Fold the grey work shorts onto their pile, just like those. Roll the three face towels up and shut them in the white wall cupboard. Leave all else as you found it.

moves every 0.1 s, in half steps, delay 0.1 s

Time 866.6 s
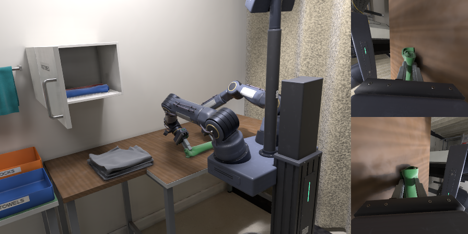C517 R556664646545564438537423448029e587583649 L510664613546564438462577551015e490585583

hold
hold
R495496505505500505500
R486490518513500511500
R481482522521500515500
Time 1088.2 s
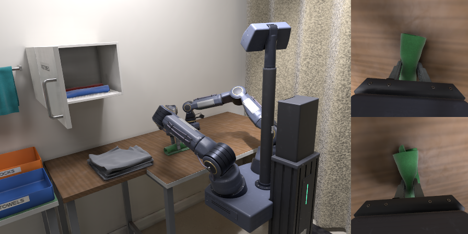C517 R519666649510599486557483420019e587590639 L491666629510599486443517581041e480594560

L502498499500500500497
hold
L501498498500500500497
hold
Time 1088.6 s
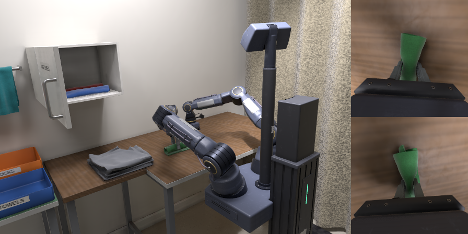C517 R519666649510599486557483420019e587590639 L491666629510599486443517581035e480594560

L501498498500500500497
hold
hold
hold
L500500500500500500497
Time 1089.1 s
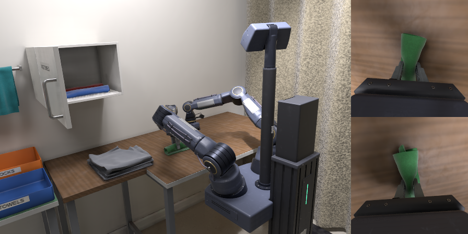C517 R519666649510599486557483420019e587590639 L491666629510598486443517581032e480594560

hold
L501498498500500500497
hold
L501498498500500500497
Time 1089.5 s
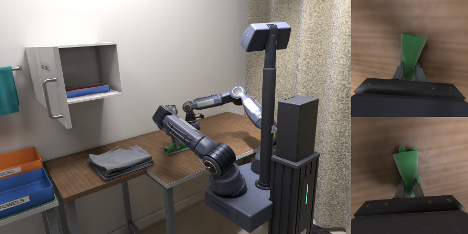C517 R519666649510599486557483420019e587590639 L491666629510598486443517580027e480594560

hold
hold
hold
L501500498500500500497
hold
